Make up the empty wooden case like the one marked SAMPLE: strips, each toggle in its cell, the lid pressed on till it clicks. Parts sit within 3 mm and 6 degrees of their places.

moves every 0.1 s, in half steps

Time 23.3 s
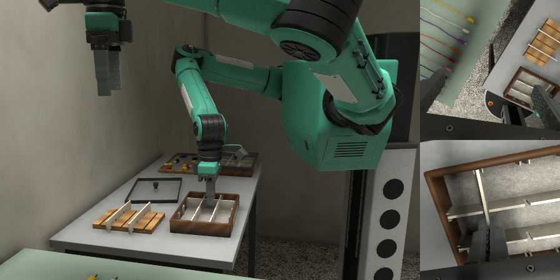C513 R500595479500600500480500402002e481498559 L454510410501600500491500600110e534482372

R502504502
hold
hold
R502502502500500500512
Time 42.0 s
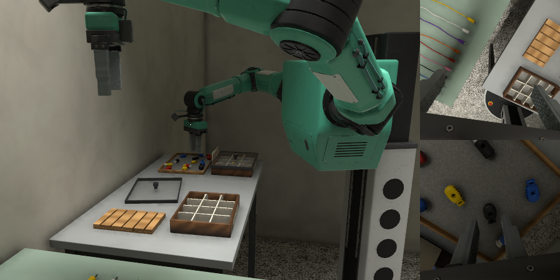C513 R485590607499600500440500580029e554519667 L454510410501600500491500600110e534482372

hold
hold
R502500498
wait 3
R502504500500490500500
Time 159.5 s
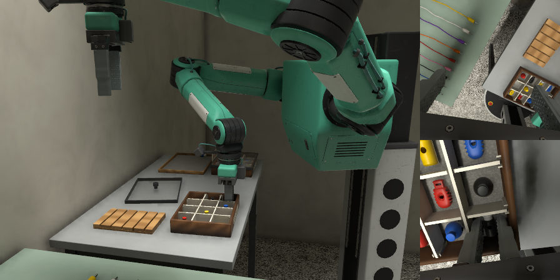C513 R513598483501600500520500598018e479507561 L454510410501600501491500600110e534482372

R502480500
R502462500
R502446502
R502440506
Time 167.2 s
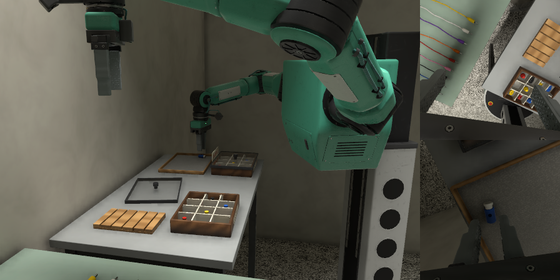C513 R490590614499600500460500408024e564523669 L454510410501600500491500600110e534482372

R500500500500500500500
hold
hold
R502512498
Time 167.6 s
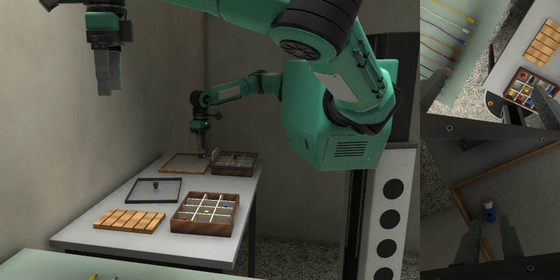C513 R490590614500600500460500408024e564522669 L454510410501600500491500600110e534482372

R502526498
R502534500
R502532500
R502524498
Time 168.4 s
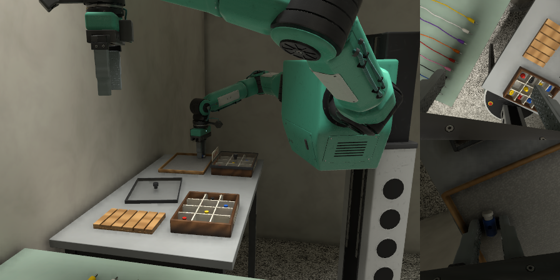C513 R490598614500600500460500408018e562523669 L454510410501600500491500600110e534482372

hold
hold
R502496500
R502484500
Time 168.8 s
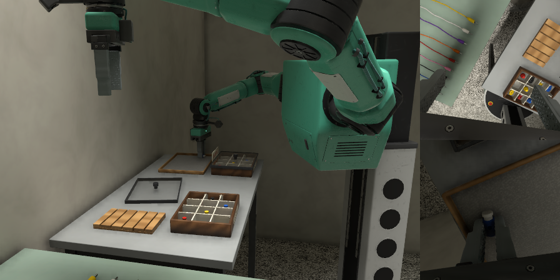C513 R490598614500600500460500408013e562523669 L454510410501600500491500600110e534482372

R500468500
R500452498
R502446496500502500500
R503452482500510500500
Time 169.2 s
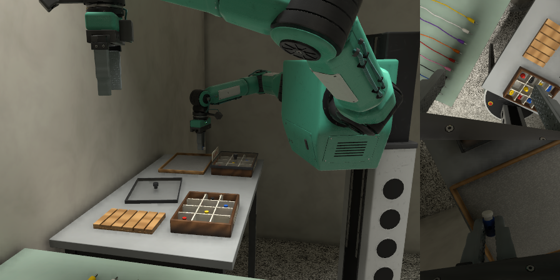C513 R490588613499600500458500409013e564522669 L454510410501600500491500600110e534482372

R503462460500520498500
R501470432500534500500
R503476406500548500500
R504480388498558500500e410480475
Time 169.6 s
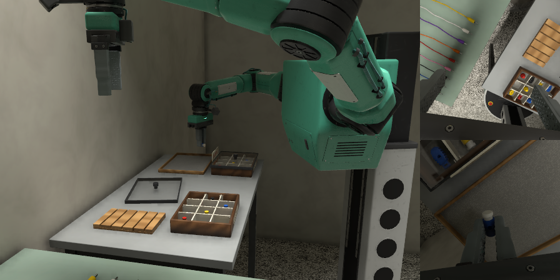C513 R491582597500600500434500424013e554521667 L454510410501600500491500600110e534482372

R505484376498562500500e392474466
R505488374500564500500e381472453
R506492372500566500500
R504492372498566502500
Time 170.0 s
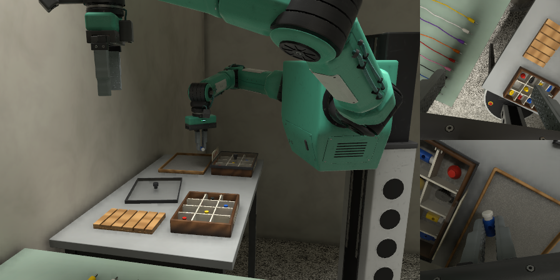C513 R491579571500600501407500463013e530515658 L454510410501600500491500600110e534482372

R506492372498566502500
R508496372498566500500e383482405
R506498372498566500500e389482395
R504498372498566502500e400484390
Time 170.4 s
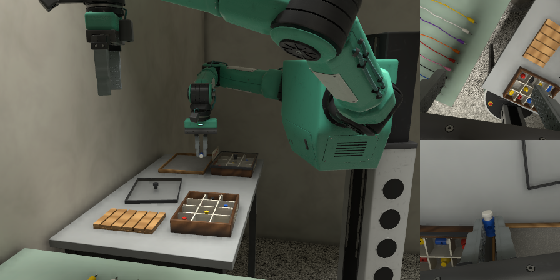C513 R493579544500600500400500510013e505511638 L454510410501600500491500600110e534482372

R504498372498568502500e409490379
R506500372498568500500e419494374
R505502374498566500500e431496373
R505504374500566502500e442498369
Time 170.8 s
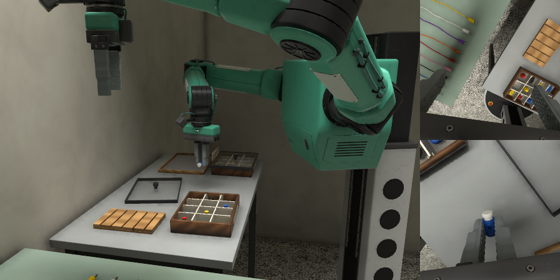C513 R493579517500600500417500555013e487509611 L454510410501600500491500600110e534482372

R503504374500566502500e454496368
R505504374498566502500
R505504374498566502500
R503508374498566502500
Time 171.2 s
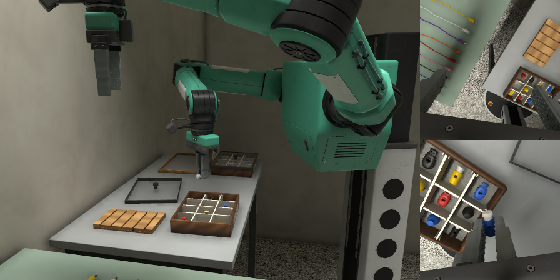C513 R495580489500600500452500588013e479509583 L454510410501600500491500600110e534482372

R503510376498566502500
R503514376498566502500
R503516380498564500500
R502520394498556500500
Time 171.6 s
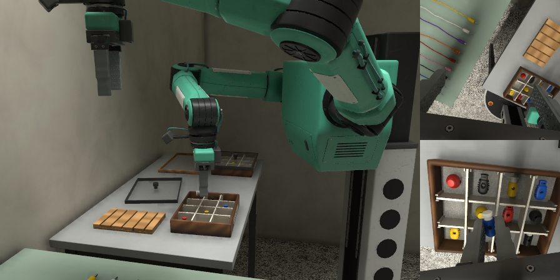C513 R495583463500600500497500600013e479512556 L454510410501600500491500600110e534482372

R503522412498548502500
R500526440500534502500
R499526464500520500500
R499516486498510500500
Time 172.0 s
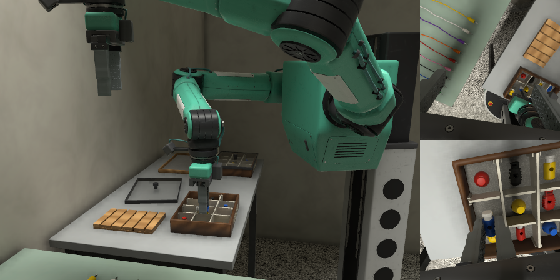C513 R496588451501600501518499598013e482516542 L454510410501600501491500600110e534482372

hold
R500500502
R500500502
hold
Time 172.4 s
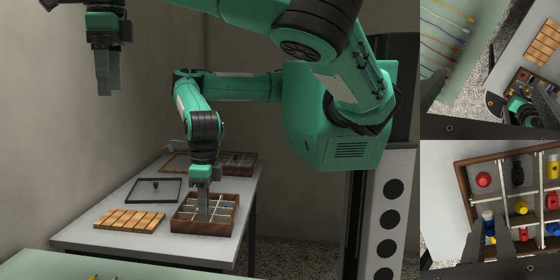C513 R496588451500600500519500598013e482516541 L454510410501600501491500600110e534482372

R502508502
R502518502
R500528502
R500534502
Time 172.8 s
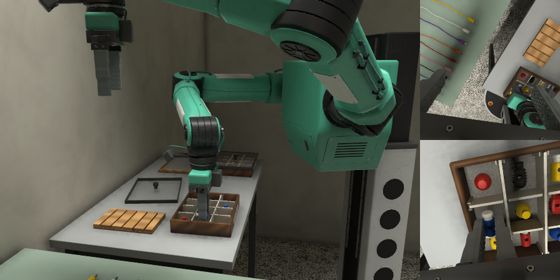C513 R495593451500600500519500598013e482518541 L454510410501600501491500600110e534482372

R502532502
R502528502
R502518502
R502512502
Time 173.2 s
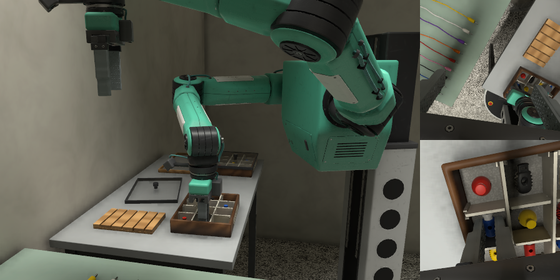C513 R496598451500600500519500598013e482522541 L454510410501600501491500600110e534482372

hold
R500502502500500502510
R500498502500500502505
R502498500500500500500
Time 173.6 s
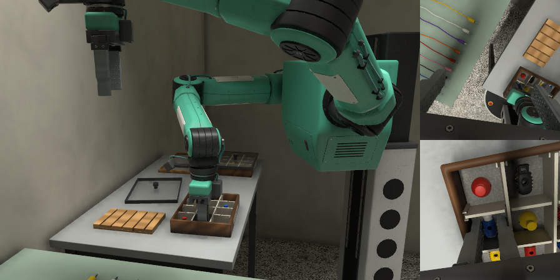C513 R495598451500600500519500598018e482522540 L454510410501600501491500600110e534482372

hold
R502498502
R502486502
R502472502
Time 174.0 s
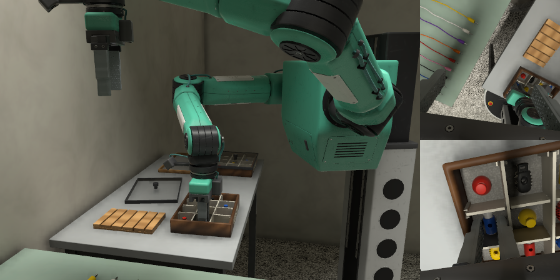C513 R496596451500600500519500598018e482521541 L454510410501600501491500600110e534482372

R502460502
R500454504500498500500
R493460518500488500500
R481472537500474500514
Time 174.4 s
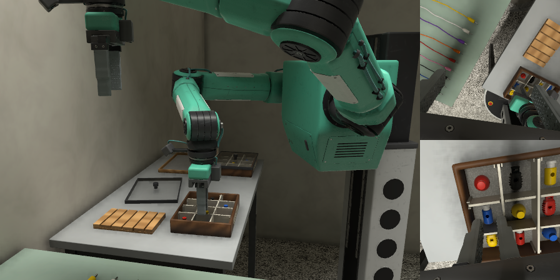C513 R494588453500600500513500599018e481516543 L454510410501600501491499600110e534482372

R467480560500458500500
R456484579500444500500
R447490594500432500500
R442494602500424500500e490490608
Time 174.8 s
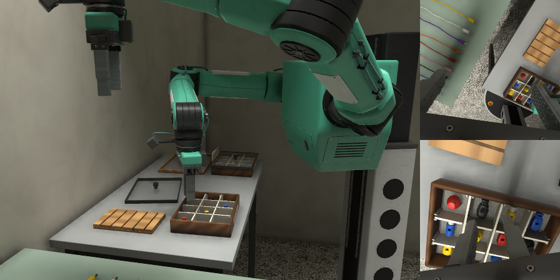C513 R484585470500600499470500595032e478515559 L454510410501600501491500600110e534482372

R442496608500422500500
R442496608500422500500
R442502606502420500500
R440504606502420500500
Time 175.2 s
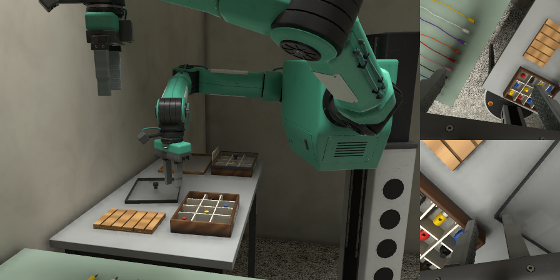C513 R471585492500600499422500563032e478514582 L454510410501600500491500600110e534482372

R440506606500422500500
R442508604500424500500
R451512591502432500500
R460516575502444500500
